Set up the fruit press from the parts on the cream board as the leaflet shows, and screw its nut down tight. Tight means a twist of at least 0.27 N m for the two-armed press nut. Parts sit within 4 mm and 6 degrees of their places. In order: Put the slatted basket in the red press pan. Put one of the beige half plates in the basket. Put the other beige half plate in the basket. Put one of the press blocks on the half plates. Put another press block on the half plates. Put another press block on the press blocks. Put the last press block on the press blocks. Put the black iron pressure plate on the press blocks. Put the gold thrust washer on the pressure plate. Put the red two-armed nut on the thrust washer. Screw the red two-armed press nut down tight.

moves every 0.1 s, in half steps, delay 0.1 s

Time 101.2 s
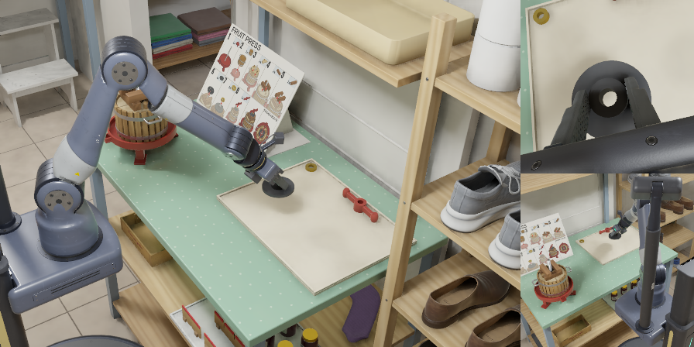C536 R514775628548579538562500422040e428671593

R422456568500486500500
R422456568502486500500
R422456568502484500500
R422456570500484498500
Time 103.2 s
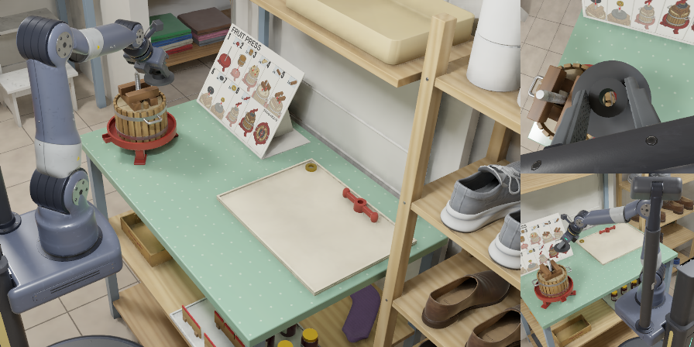C536 R428736704523579557593500463040e387660595

R422502566500490502500
R438508550502494500500
R458510532
R478506516
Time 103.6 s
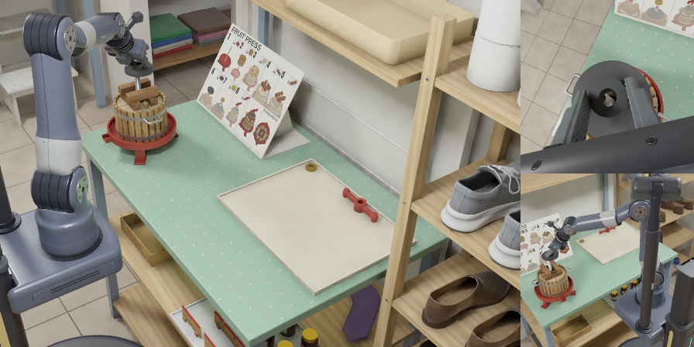C536 R413737717520579558595500469040e386661604

hold
hold
hold
hold
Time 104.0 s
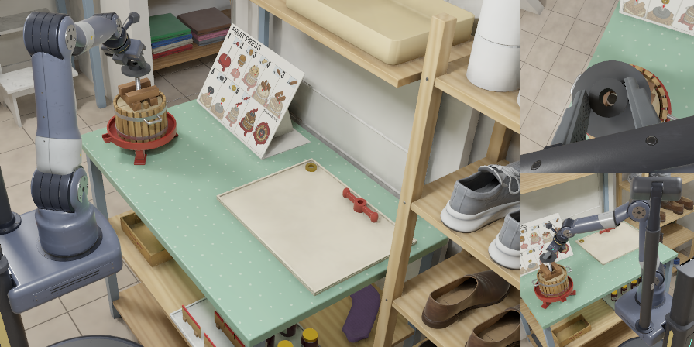C536 R411738718519579558595500469040e386661606

hold
R502496496
R505496494
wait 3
R498498498
R498502500502500498500
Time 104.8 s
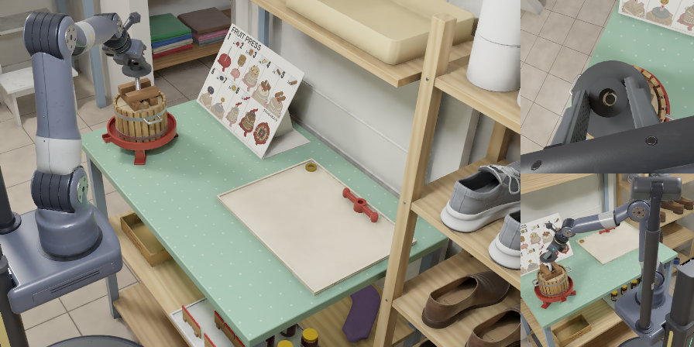C536 R411738718519579558595500469040e386661605

R498506500502500496500
R498508498
R500508496
R500506496
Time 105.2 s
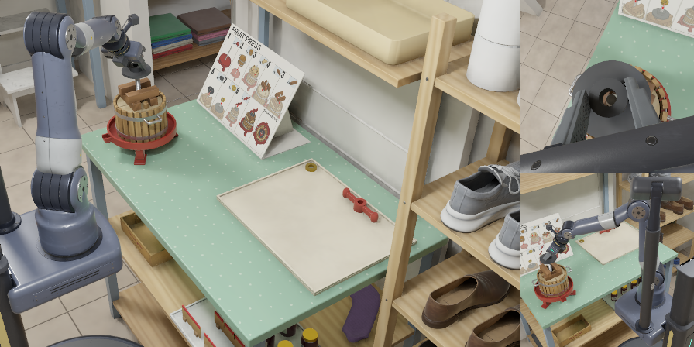C536 R411740718521578559595498469040e386661606

R500506498
R500508498
R500508496
R500506496
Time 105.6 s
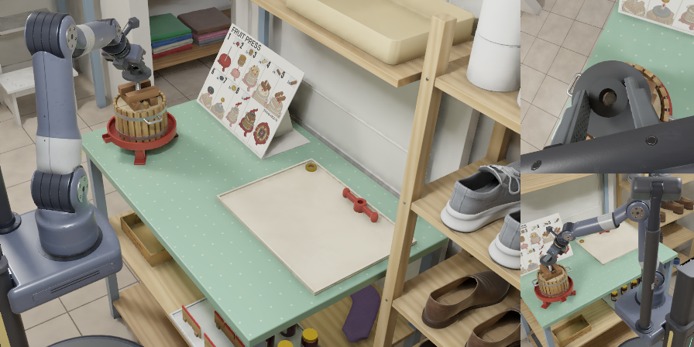C536 R411742718521578559595498469040e386662607

R500508496
R500508498
R500508498
R500506496
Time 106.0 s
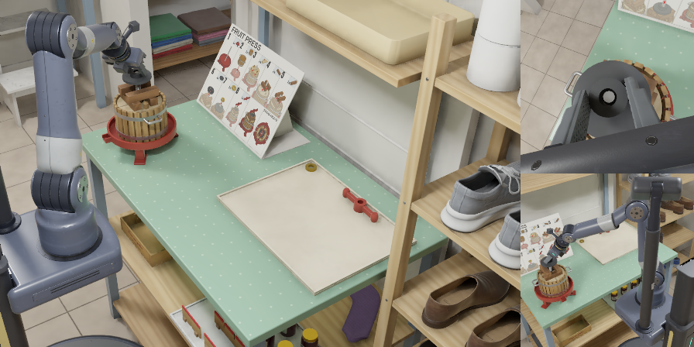C536 R411745718521578559595498469040e387662608

R500506496
R502506496
R500508498
R500508498
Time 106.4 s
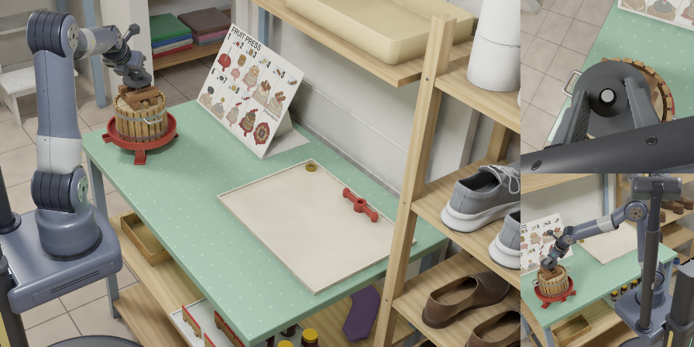C536 R411747718521578559595498469040e387662609

R500508496
R500508496
R500506496
R500506498
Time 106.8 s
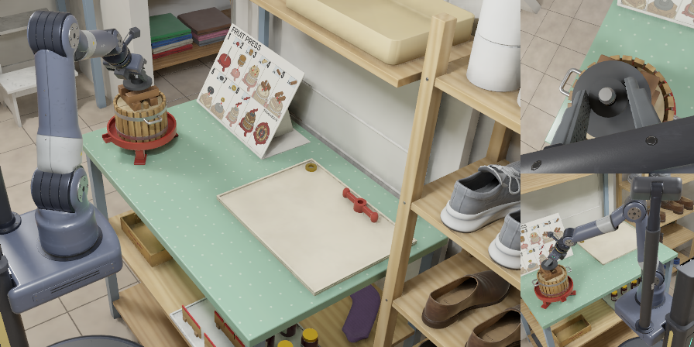C536 R411750718521578559595498469040e387662610

R500508498
R500508498
R500504496
R500500496
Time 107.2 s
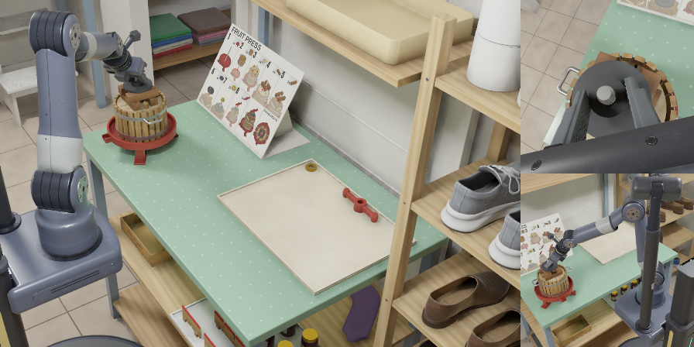C536 R411752719521578559595499469040e387663612

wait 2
R500496496
hold
R500496498
hold
R500498498500500500512
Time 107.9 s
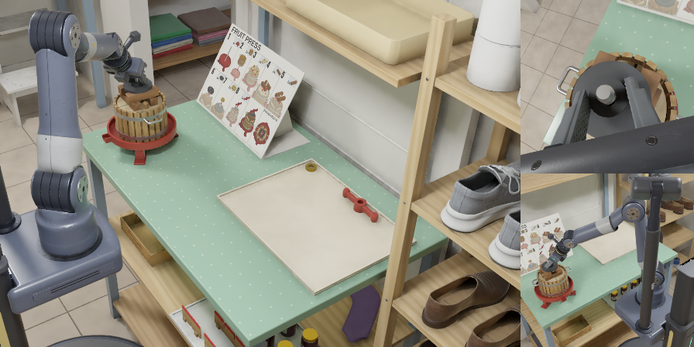C536 R411752718521578559595499469040e387663612

hold
hold
hold
R501496494
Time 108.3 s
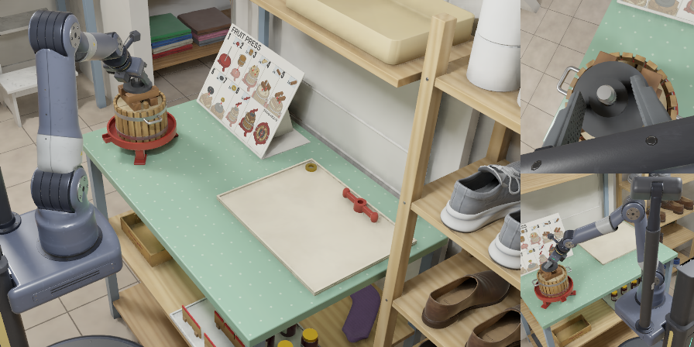C536 R411752718521578559595499469052e387663612

R496482481
R493466467
R493452451500498500500
R502450442
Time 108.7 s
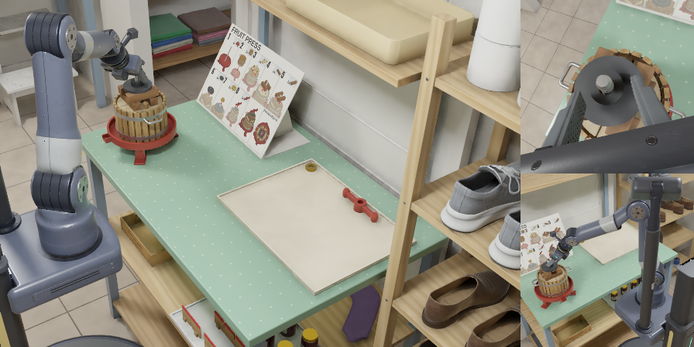C536 R410747714521578559595498469052e386661607

R521464440502498500500
R542488444
R566512449500496500500
R585528455500496498500
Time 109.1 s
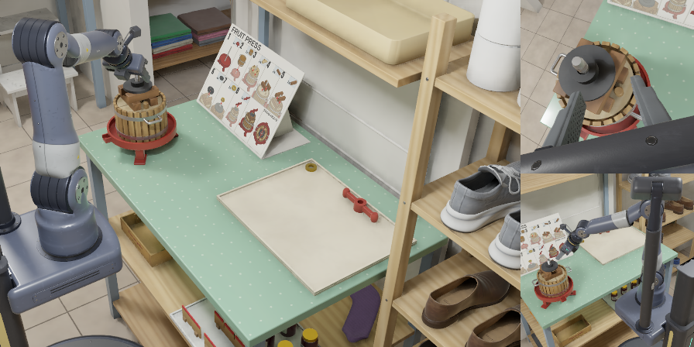C536 R416742701519578560596499471052e385659593

R592536464500496498500
R594540468500496498500
R596542472500494498500
R595540476500494498492
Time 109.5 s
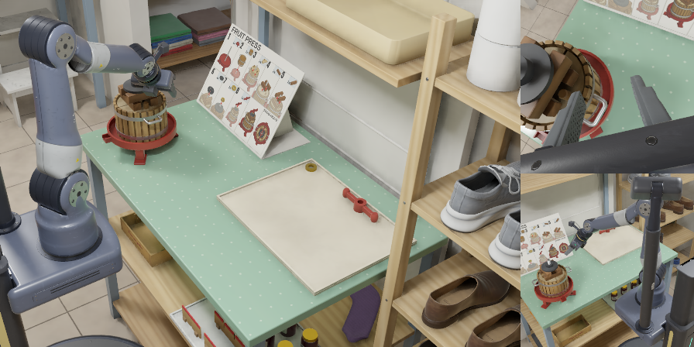C536 R436750694517577561597499474052e388660595

R595540480502494498500
R597540478502494498500
R597538480500494498500
R597536480500494498500
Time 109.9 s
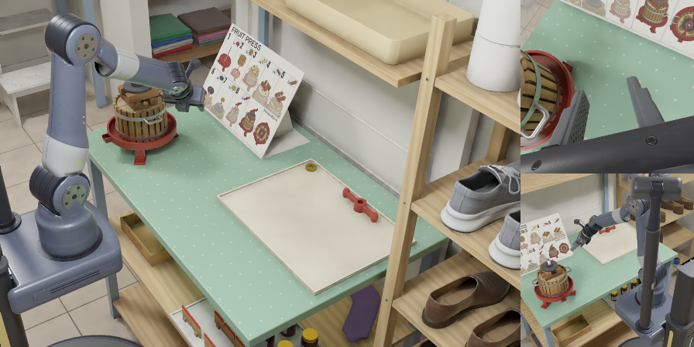C536 R457758690514576563598499479044e399662603

R597536480502494500500
R595536480502494500500
R596536482500494498500
R594532484500494498500
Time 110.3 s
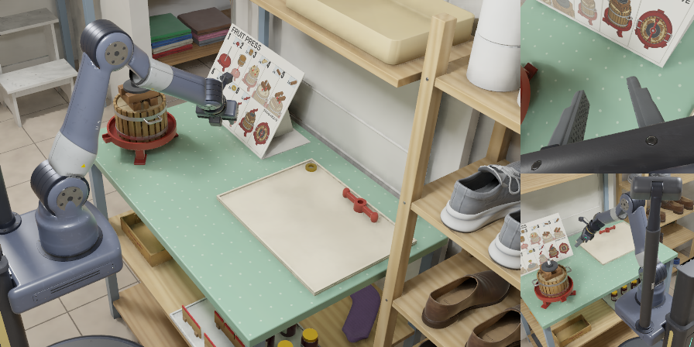C536 R478767686510575565599500484044e416669609

R596532482502494500500
R595534480502494500500
R594534482502494498500
R594532482502492498500
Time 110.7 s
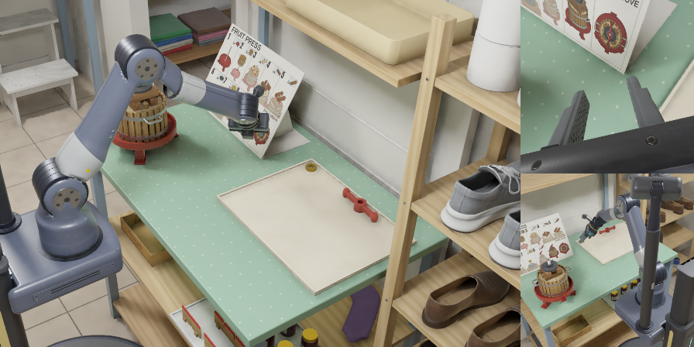C536 R500774683507575566599500489044e433679612

R594534482502492498500
R594536482504494500500
R592536484504494500500
R592536482502492498500
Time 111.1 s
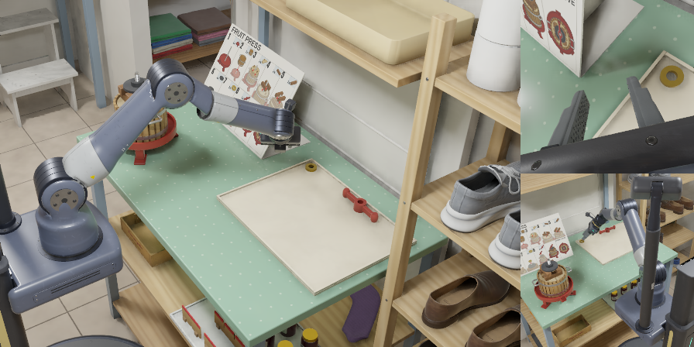C536 R521783679503573568600500495044e449694612

R588536483502494498500
R580534484502496500500
R564528489
R543518493
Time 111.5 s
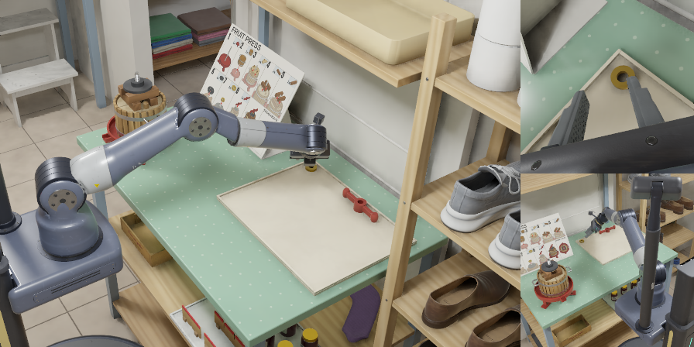C536 R540791676499572569600501500044e463716611

R519506496502500498500
R504500498
R498498500500500498500
hold
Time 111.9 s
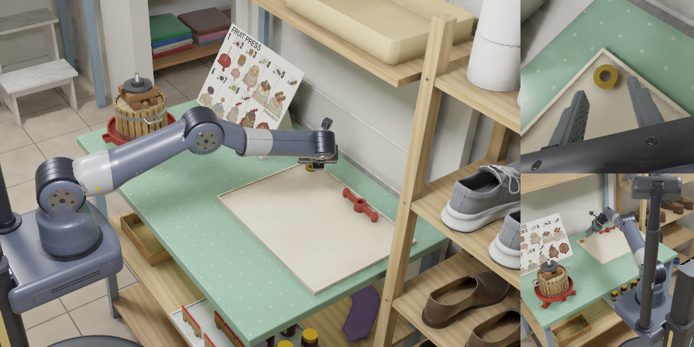C536 R544793675499572569600500501044e467725610

hold
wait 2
R498498502
R496498502
hold
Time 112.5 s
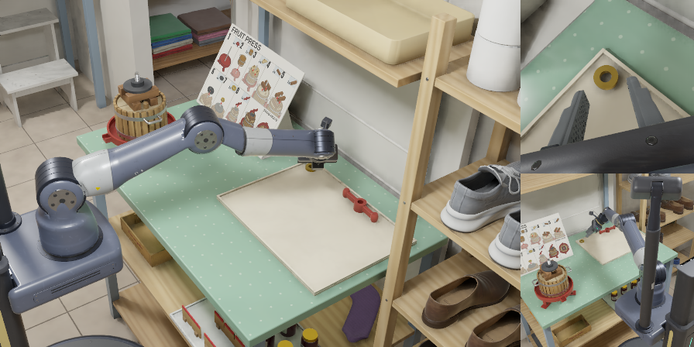C536 R543793676500572569600500501044e467724611

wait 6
R498500502
R497514514
R495532528
R494542536
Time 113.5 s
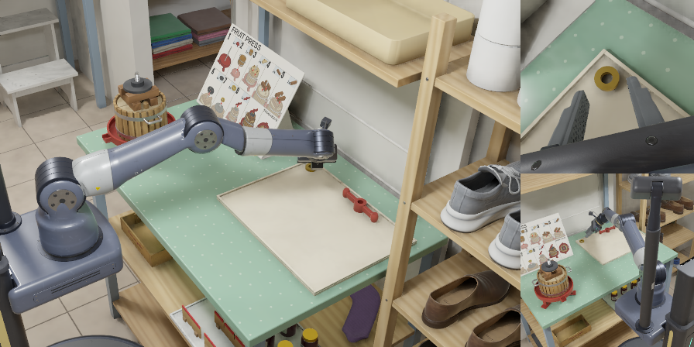C536 R543794677500572569600500501044e467725611

R496540538500502500500
R497532532
R498520522
R499510512
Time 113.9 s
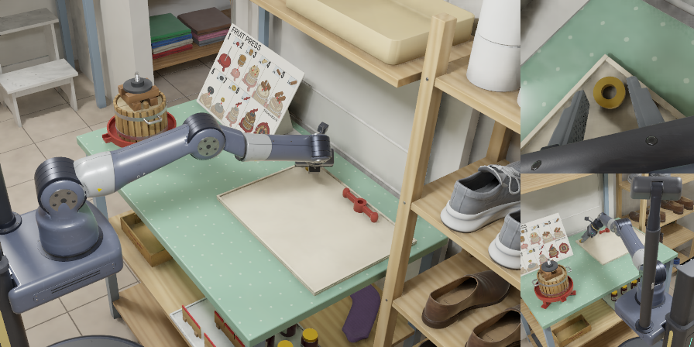C536 R543803685500572569600500500044e467735616

R499504506502500500460
R498504504502500500460
R498504504500500500462
hold
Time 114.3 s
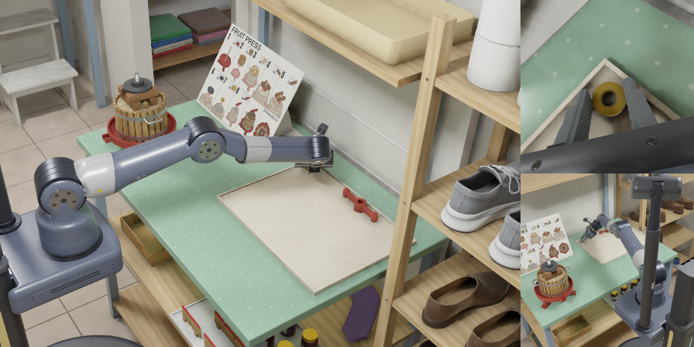C536 R543805686500572570600500500035e467736617

hold
R496482500
R492460499
R476438501
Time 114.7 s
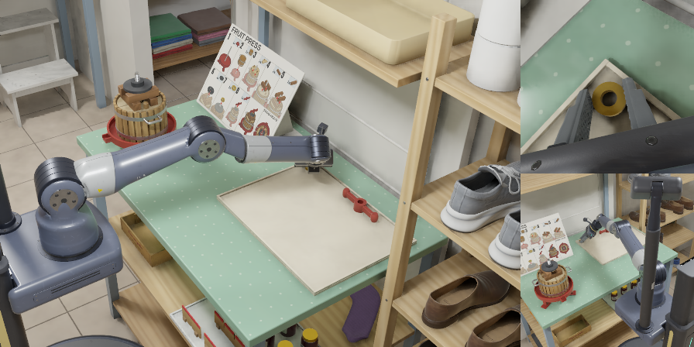C536 R542804687500572569600500500035e467735617

R455430503500498500500
R437430507
R423434510
R414438513
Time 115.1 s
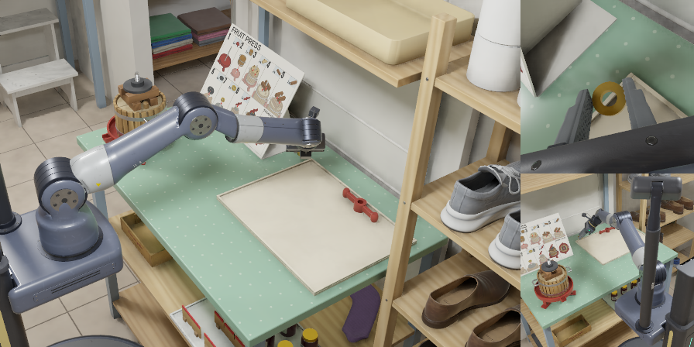C536 R534790688500572570600500500035e461715617

R410444514500498500500
R406448514
R406450514
R406452514500498502500
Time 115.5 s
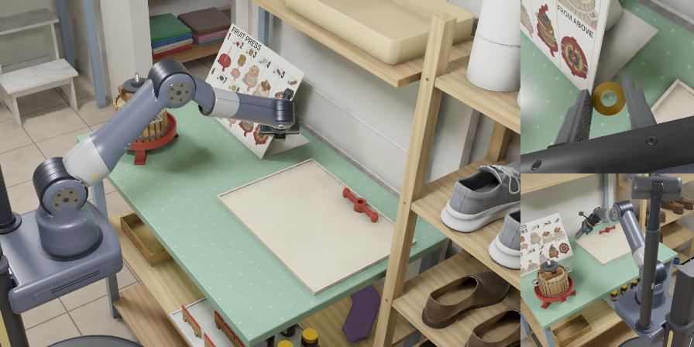C536 R515777691500572570600499500035e448694617

R406454514
R406454514500498500500
R406454516
R404456516
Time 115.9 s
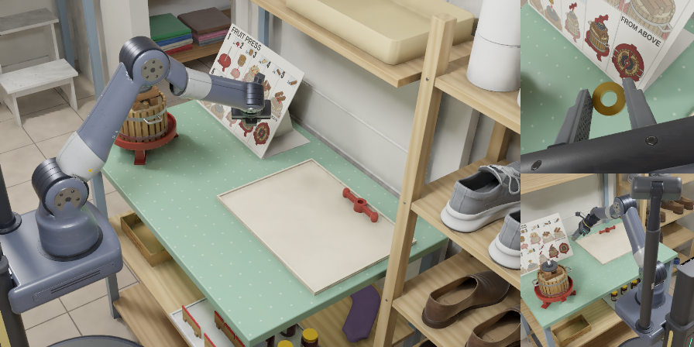C536 R491766695499572569600500501035e429677615

R406456516500498502500
R406456518
R404456518
R406456518500498500500
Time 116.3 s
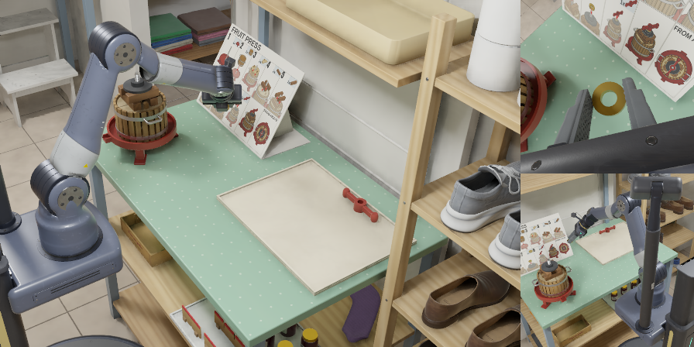C536 R473758698499572569600500502035e417670613

R407456520
R405456520
R405454522
R407456524502498500500
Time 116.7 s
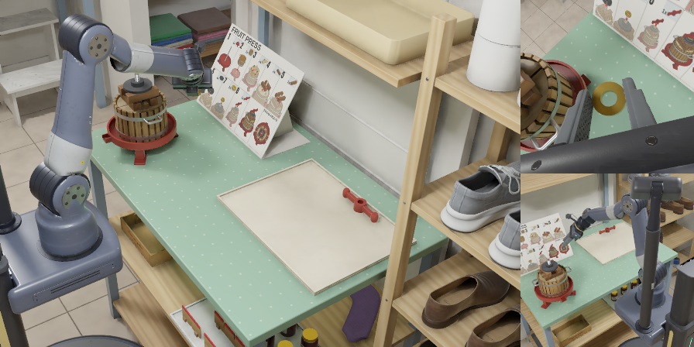C536 R452749703499573569600500502035e403664608

R407460526
R406464528
R406470532
R408484536
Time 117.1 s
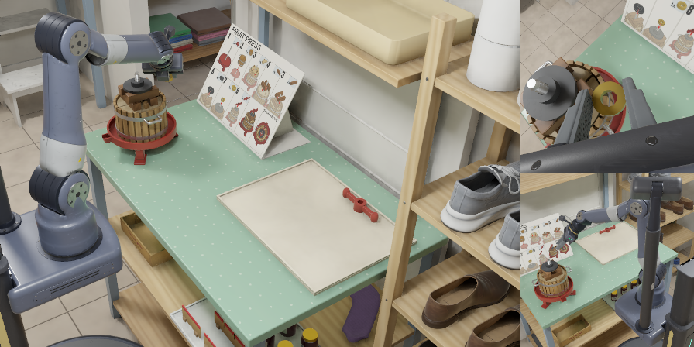C536 R431740709498572569600499503035e393661602

R413496539502498502500
R432506531
R455512521
R479508510
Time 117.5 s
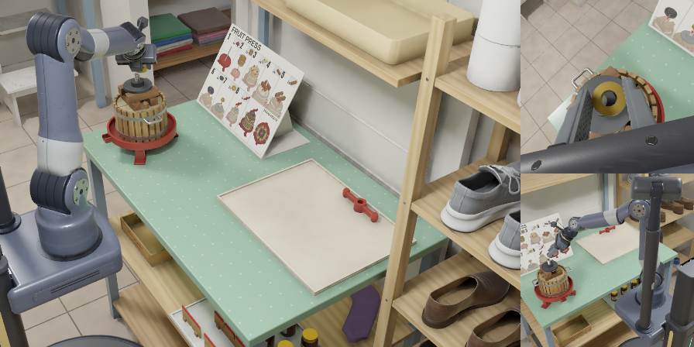C536 R413739717498572569600500503035e389661603

R494502501
hold
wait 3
R502500498
R504500496
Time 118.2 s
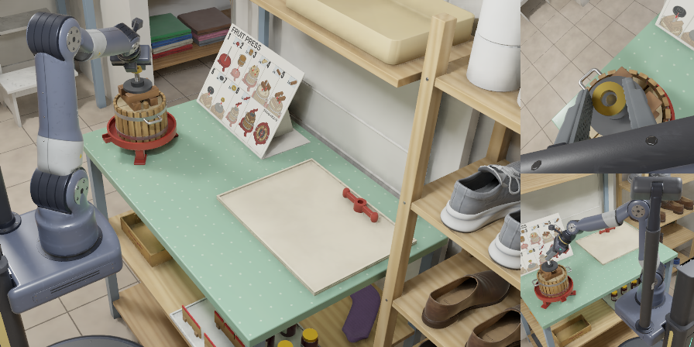C536 R410740718498572569600500504035e389661604

hold
hold
hold
R500500500
R498502502502500496500
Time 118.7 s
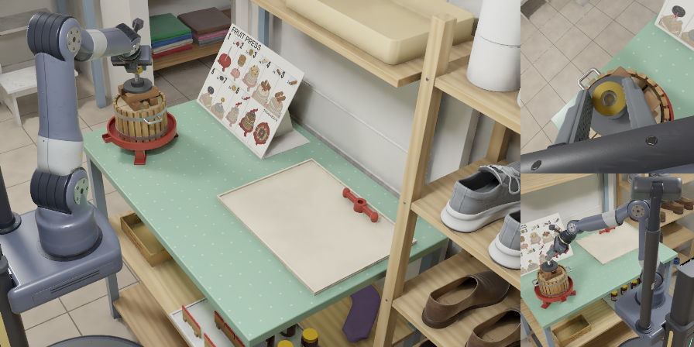C536 R411740718498572569600500504035e389661604

R498506502
R498508500
R500510498
R500510498
